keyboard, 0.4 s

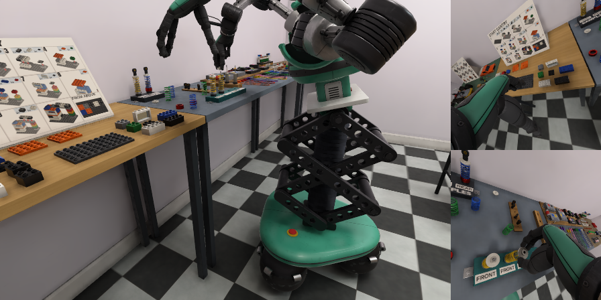R -25 105 1122, 0 100 0, -36 0 93, 23, tips 15 27 124, 24 65 125, 7 65 125, -10 41 60, -21 40 55. L -85 21 634, 1 100 1, 99 -1 -11, 96, tips 15 12 123, 21 -106 124, 4 -106 125, -13 -107 122, -28 -104 102. Base. Camera 1042, -1 41 91, 100 3 0

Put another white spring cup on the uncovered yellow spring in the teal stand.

R> f4 i1 x2 thumb -1 -2 0 index 0 2 0 middle 0 1 1 ring 0 0 1 little -1 -1 2
